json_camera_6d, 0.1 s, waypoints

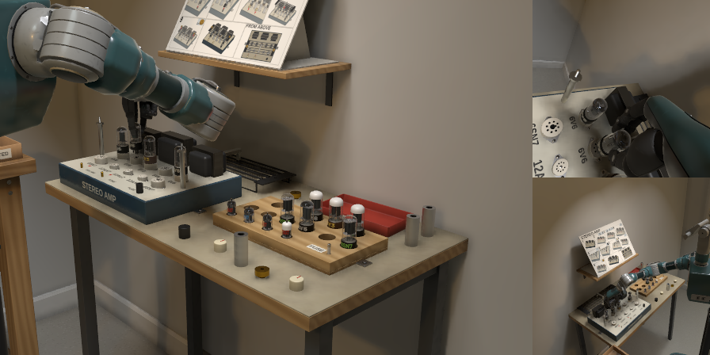R -331 -120 1729, -1 95 30, 12 -30 95, 20, tips 14 28 124, 25 64 126, 6 63 125, -10 41 58, -20 38 54. Base. Camera 1361, 1 -95 -31
{"arm": {"position": [-0.331, -0.120, 1.729], "rotation": [-0.993, -0.050, 0.111, 0.121, -0.296, 0.947], "gripper": 0.020, "thumb": [0.014, 0.028, 0.124], "index": [0.025, 0.064, 0.126], "middle": [0.006, 0.063, 0.125], "ring": [-0.010, 0.041, 0.058], "little": [-0.020, 0.038, 0.054]}, "base": [0.000, 0.000, 0.000]}

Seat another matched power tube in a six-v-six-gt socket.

{"arm": {"position": [-0.331, -0.111, 1.732], "rotation": [-0.994, -0.047, 0.103, 0.112, -0.298, 0.948], "gripper": 0.005, "thumb": [0.017, 0.051, 0.116], "index": [0.022, 0.050, 0.122], "middle": [0.006, 0.054, 0.121], "ring": [-0.010, 0.041, 0.058], "little": [-0.020, 0.038, 0.054]}, "base": [0.000, 0.001, 0.000]}
